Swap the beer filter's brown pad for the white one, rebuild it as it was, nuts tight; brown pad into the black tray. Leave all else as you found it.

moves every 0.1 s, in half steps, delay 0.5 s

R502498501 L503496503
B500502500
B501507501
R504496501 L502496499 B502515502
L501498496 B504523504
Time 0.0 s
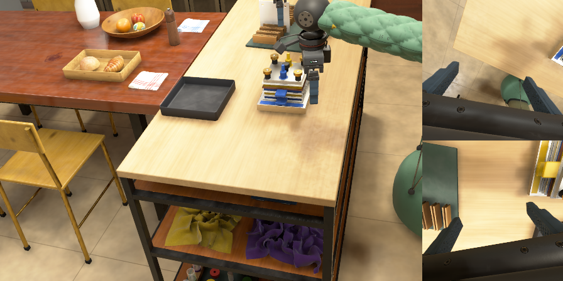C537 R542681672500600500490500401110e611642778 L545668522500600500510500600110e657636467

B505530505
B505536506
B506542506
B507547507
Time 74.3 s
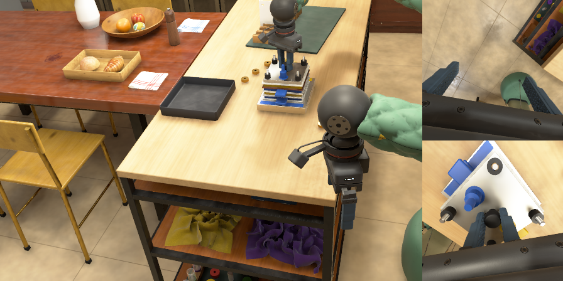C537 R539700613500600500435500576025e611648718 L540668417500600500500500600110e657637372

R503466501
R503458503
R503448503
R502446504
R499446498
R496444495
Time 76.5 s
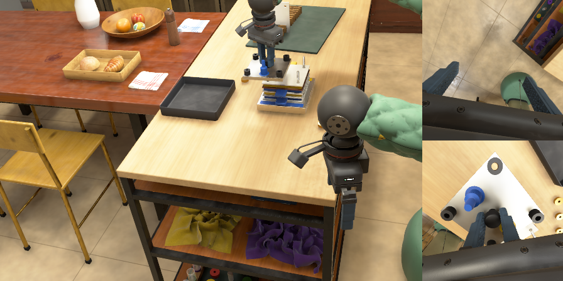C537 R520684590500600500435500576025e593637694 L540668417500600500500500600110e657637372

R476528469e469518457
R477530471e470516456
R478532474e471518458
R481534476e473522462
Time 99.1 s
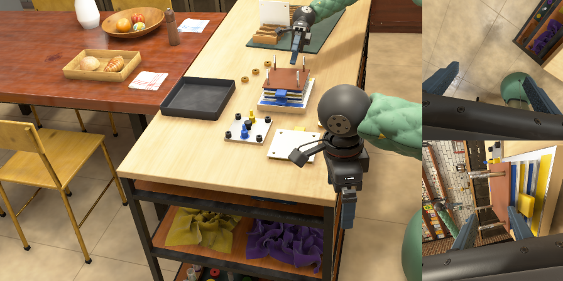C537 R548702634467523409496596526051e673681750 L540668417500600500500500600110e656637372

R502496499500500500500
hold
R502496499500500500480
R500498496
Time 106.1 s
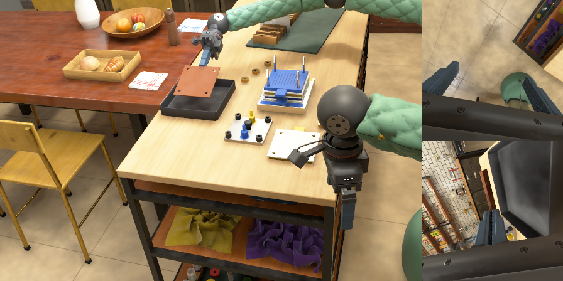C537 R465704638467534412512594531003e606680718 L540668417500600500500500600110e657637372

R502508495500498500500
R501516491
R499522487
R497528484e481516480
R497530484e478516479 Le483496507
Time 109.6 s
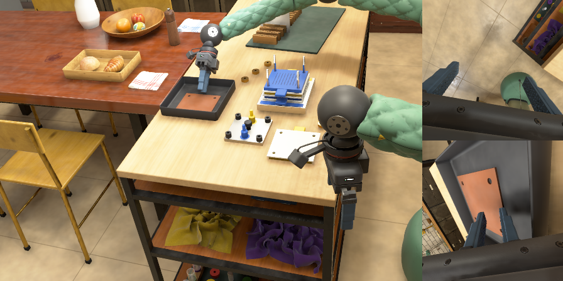C537 R462724631474568431524573564024e597668708 L540668417500600500500500600110e657637372

R510474524e499492498
R509476520
R508484518
R505490511
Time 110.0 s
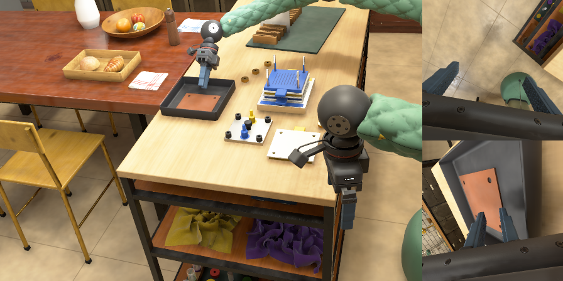C537 R464720634474568431524573564024e599667710 L540668417500600500500500600110e657637372

hold
R503496501
hold
hold
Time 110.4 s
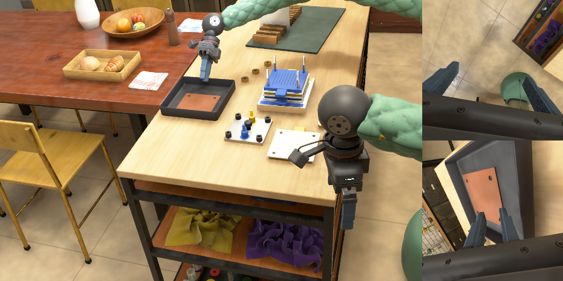C537 R465716638474568431524573564024e601665712 L540668417500600500500500600110e657637372

R505492507502500499500
R510484513504500498500
R518474527506502498500
R528466545509502496500
R540460563513502495500
R552460576514500492500
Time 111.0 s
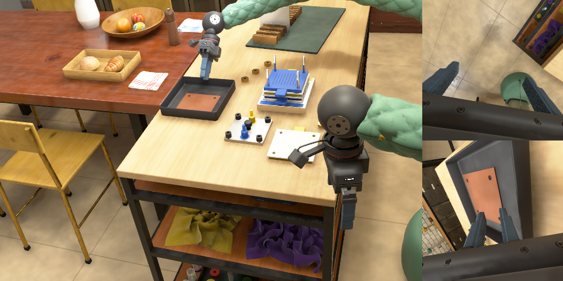C537 R466715639474568431524573564024e601664712 L540668417500600500500500600110e657637372

R558458586516500491500
R562460595518502490500e544466527
R565462596518502492500
R564462594518502492500
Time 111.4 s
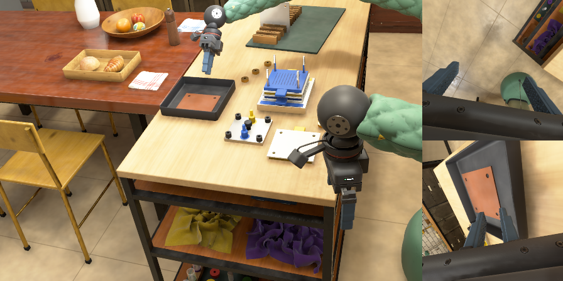C537 R469711644475571434526570566024e605661715 L540668417500600500500500600110e657637372

R563466593519502490500
R564466594519502490500
R567466597518502492500
R567468595518502492500e542488521
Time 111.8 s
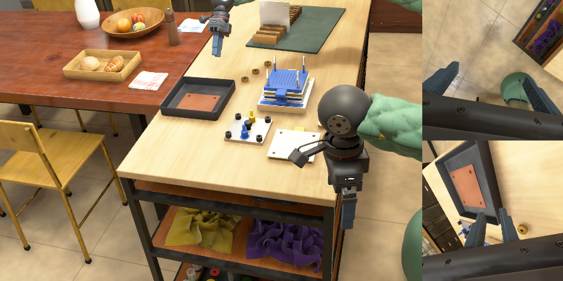C537 R482702664479581445531559575024e619652725 L540668417500600500500500600110e657637372

R568468599518502490500e543486519
R565470592518502490500e537488515
R566472594520502491500
R568470597520502491500
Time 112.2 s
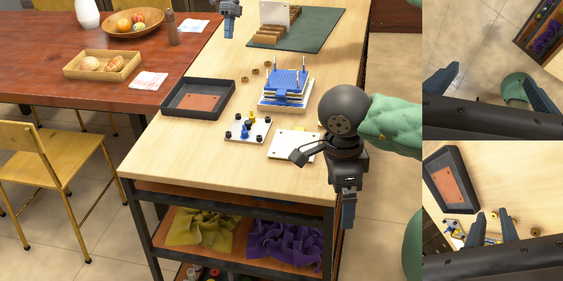C537 R495695684484589457535546581024e631649732 L540668417500600500500500600110e657637372

R568472599518504492500
R568474599518504492500
R567476595518502492500e531500513
R568478597520502491500e533500512
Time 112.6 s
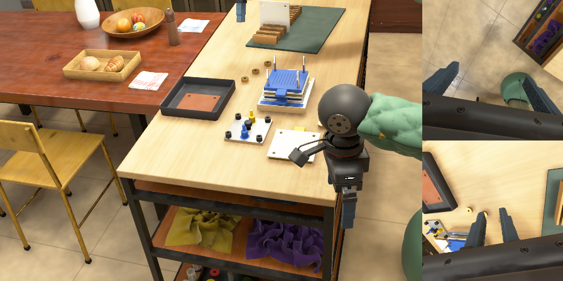C537 R507690702488594467539535585024e640648736 L540668417500600500500500600110e657637372

R566480594518502492500e529506512
R563486586517502493500e531510511
R552496571515502494500
R540504557513502495500
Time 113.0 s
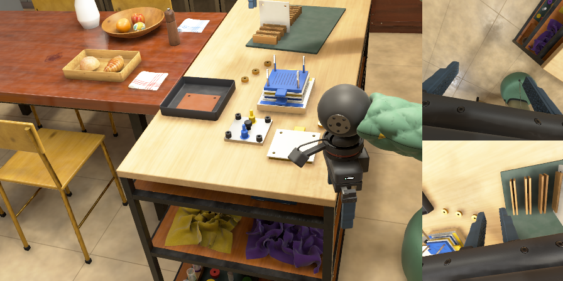C537 R523684725493598482543519588024e654649742 L540668417500600500500500600110e657637372

R526508535509500496500
R514508518506500498500
R507504506
hold
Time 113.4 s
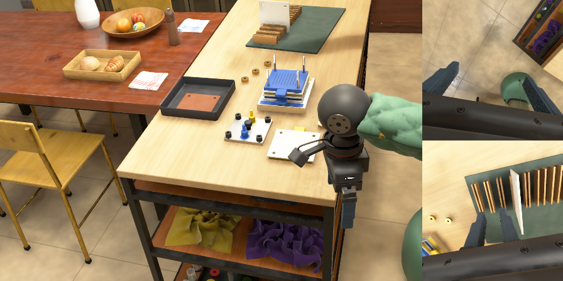C537 R535681743497600493545508589024e661651745 L540668417500600500500500600110e656637372

hold
hold
hold
hold
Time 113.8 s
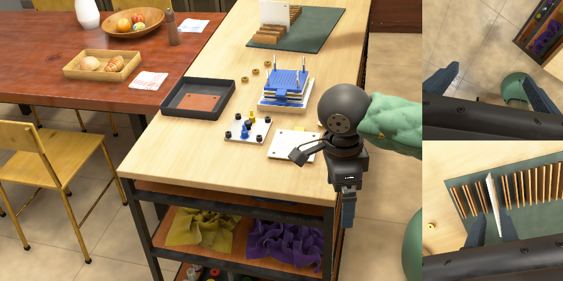C537 R541684752500600499546501589024e665654746 L540668417500600500500500600110e656637372

R502496495
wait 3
R503502497
R503510497
R503522497
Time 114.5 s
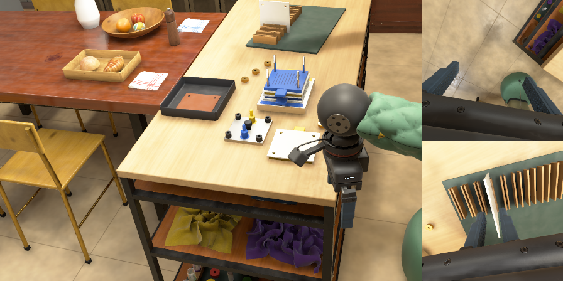C537 R541684751500600500546500589024e665654746 L540668417500600500500500600110e656637372

R501532497
R501534497
R503530497
R503522497
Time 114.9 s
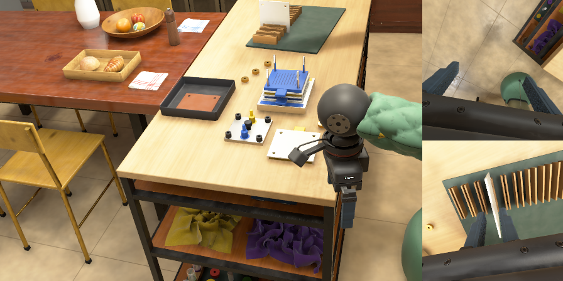C537 R541685751500600500546500589024e665655747 L540668417500600500500500600110e656637372

R502512499
R502502499
hold
hold
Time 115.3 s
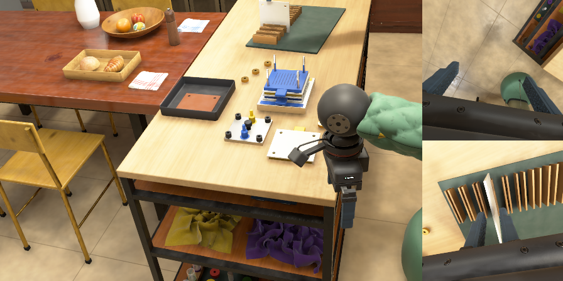C537 R541693751500600500546500589024e666657747 L540668417500600500500500600110e656637372

R502496499501500502476
hold
hold
R503496497
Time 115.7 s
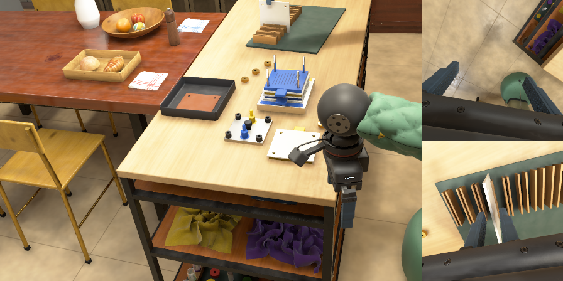C537 R541695751500600500546500589024e666658747 L540668417500600500500500600110e656637372

hold
hold
hold
R502490499
R502484499
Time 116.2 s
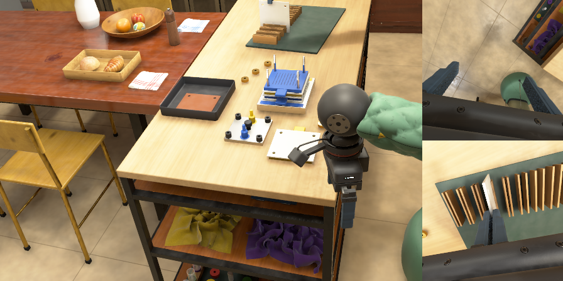C537 R541695751500600500546500589003e667658747 L540668417500600500500500600110e656637372

R501472497
R503462497e486478493
R504450498
R502440495
R502434480494500501500
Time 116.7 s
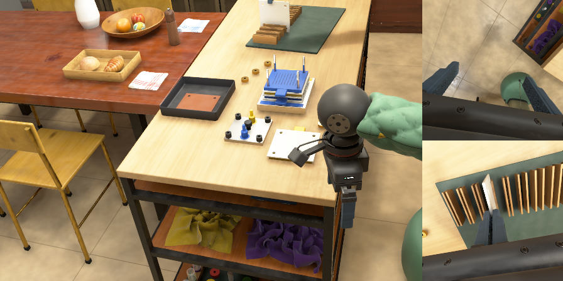C537 R541694751500600500546500589003e666658747 L540668417500600500500500600110e656637372

R501436456486500504500
R501452421475498508500
R501470391467496514500e505504502
R501482376461496515500e510510504
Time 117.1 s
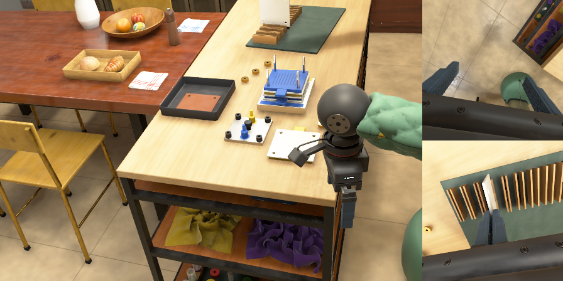C537 R541685751499600500546500589003e665655747 L540668417500600500500500600110e656637372

R501486374459498515500e509516505
R502490371459498515500e513516505
R503494375459496515500
R501494374460496517500
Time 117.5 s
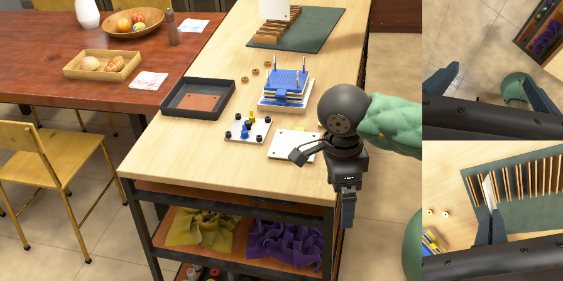C537 R541675736494599484544517588003e666654747 L540668417500600500500500600110e656637372

R501496374460498517500
R501496376460498517500
R502498373458496518500
R502502377460498517500e505512502
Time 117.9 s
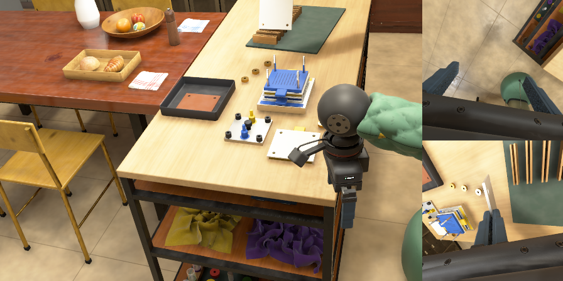C537 R541674713485590460540543581003e669657748 L540668417500600500500500600110e656637372

R502506377460498517500
R503506379460498517500
R502512382460498517500
R501518380460498519500
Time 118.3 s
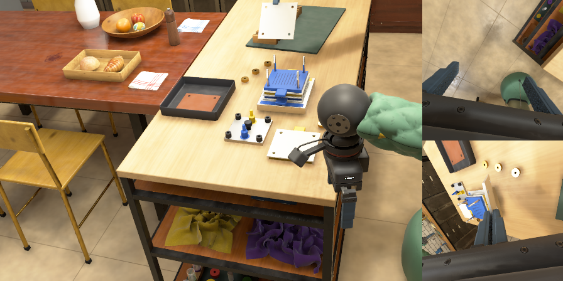C537 R540673683476570433530571564003e673664749 L540668417500600500500500600110e656637372

R503524386460500519500
R504536392460500519500e467510494
R503546405462500518500e463510494
R501550432467500514500
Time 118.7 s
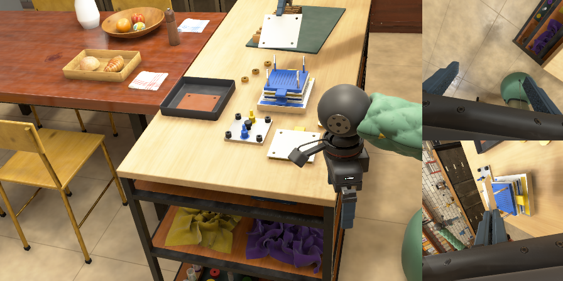C537 R540675658470545416519589541003e674667750 L540668417500600500500500600110e656637372

R502550458474502511500
R503538477482500508500
R502524490490500507500
R503512497
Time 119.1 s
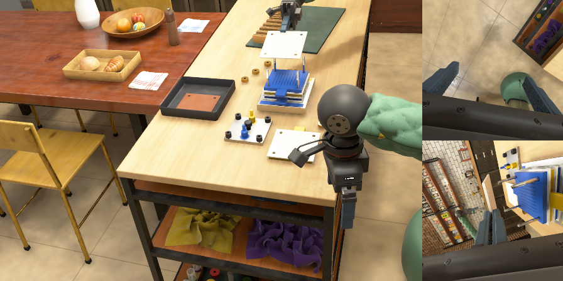C537 R541682635466516407506599515003e669669749 L540668417500600500500500600110e656637372

R502502499
hold
hold
hold
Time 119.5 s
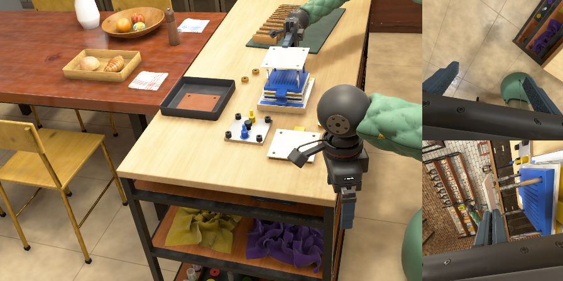C537 R541691629466501406500600501003e665674749 L540668417500600500500500600110e656637372

hold
R503498501
hold
R503498501
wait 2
R503500501498500501500
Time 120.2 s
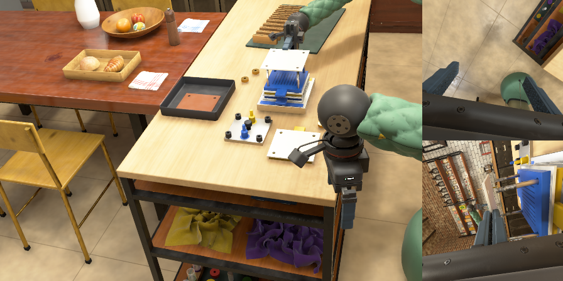C537 R541692629466501406500600501003e665674748 L540668417500600500500500600110e656637372

R501502502
R501504502
R503506501
R503506501
R502506499
R502504499
R502504499
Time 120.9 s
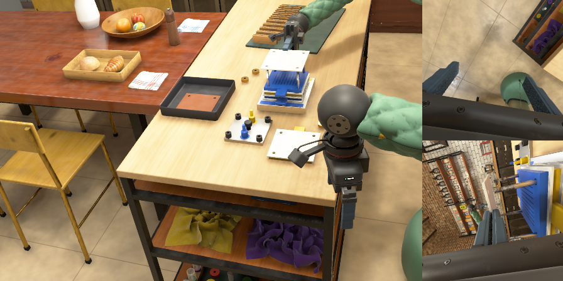C537 R541692629466500406500600500003e665675748 L540668417500600500500500600110e656637372

R503504501
R503506501
R503504501
hold
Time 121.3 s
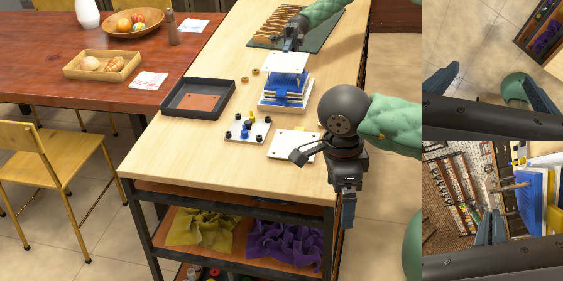C537 R541694629466500406500600500003e665675748 L540668417500600500500500600110e656637372

R502498499
hold
hold
R502504499
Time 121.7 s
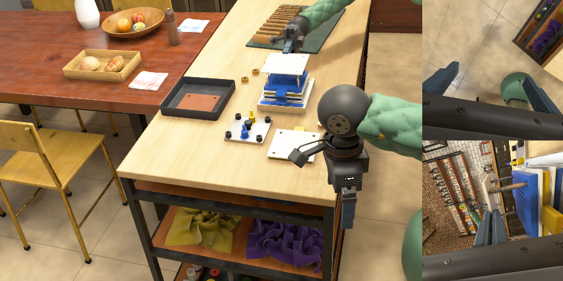C537 R541696629466500406500600500003e665675748 L540668417500600500500500600110e656637372

R502512499
R501520502502500499500
R501526502506500498500
R502528499511500495500
R502528499515500494500
R502524499516500496500
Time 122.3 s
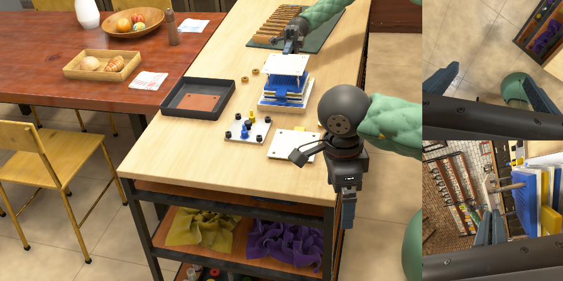C537 R541696629466500406500600500003e665675748 L540668417500600500500500600110e656637372

R502520499514500496500
R502512499
hold
hold
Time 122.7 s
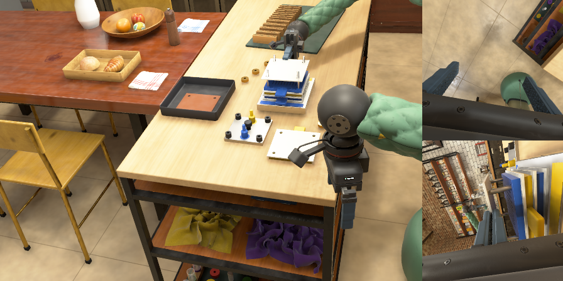C537 R541702629466505406502600504003e664676748 L540668417500600500500500600110e656637372

hold
hold
R503496501500500500510
hold
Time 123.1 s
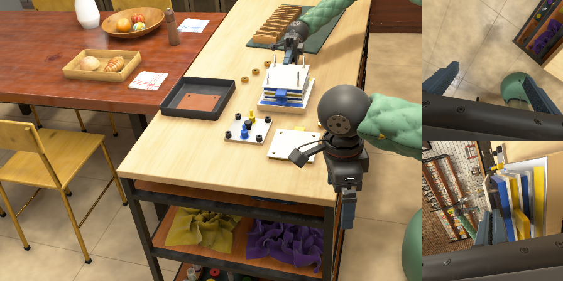C537 R541706629466512407504599511003e663675748 L540668417500600500500500600110e656637372

hold
hold
hold
hold
hold
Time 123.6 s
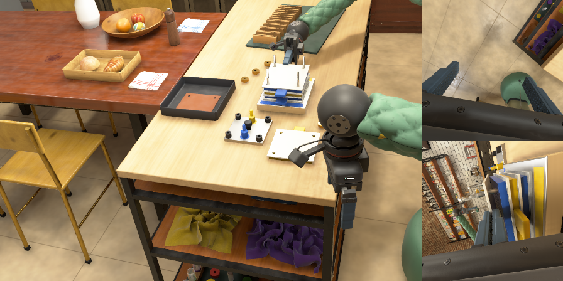C537 R541706629466512407504599512003e664675748 L540668417500600500500500600110e656637372

R503498503
R504498505
R503498507504500498500
R503500507507500497500
R504504505509500496500
R503506503511500495500e487482495
R503506503514500496500
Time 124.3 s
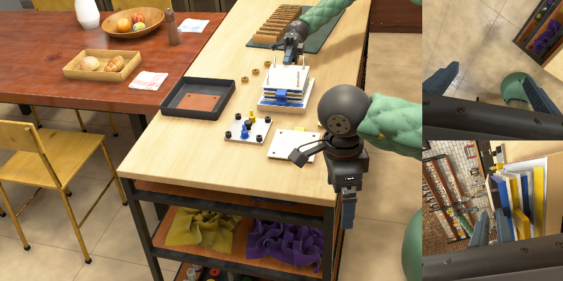C537 R541706630466512407504599512013e664675748 L540668417500600500500500600110e656637372

R502502506512500497500
R507500510
R509496516502500499500
R511494526
